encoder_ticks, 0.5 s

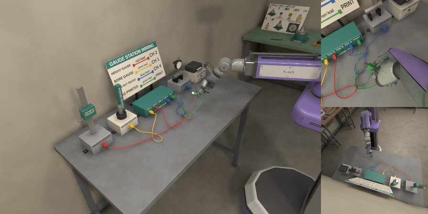R joints -21 87 24 1 -55 89, 632 257 986, 17 72 -68, 59 -62 -52, 4, tips 17 52 115, 22 76 123, 2 68 126, -8 25 75, -19 28 73. Torso joints 700. Base. Camera 30 1230 1720, 56 -59 -58, -76 -65 -6
1815,3036,24,2060,1420,3057,4,17,52,115,22,76,123,2,68,126,-8,25,75,-19,28,73,700,0,0,2048

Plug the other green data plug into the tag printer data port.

2043,3010,67,2363,1248,3020,0,19,66,106,19,60,121,3,54,121,-8,26,77,-16,29,72,700,0,0,2048
